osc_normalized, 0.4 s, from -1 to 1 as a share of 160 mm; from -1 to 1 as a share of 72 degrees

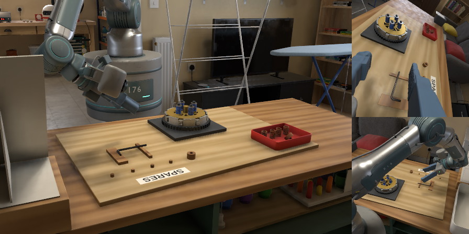R 595 -205 146, 11 78 -61, 98 0 17, 78. Base. Camera 1462 -563 431, -82 47 -32, 49 87 1

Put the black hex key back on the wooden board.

[0.001, 0.003, 0.068, 0.000, 0.000, 0.000, -1.00, 0.000, 0.000, 0.000]
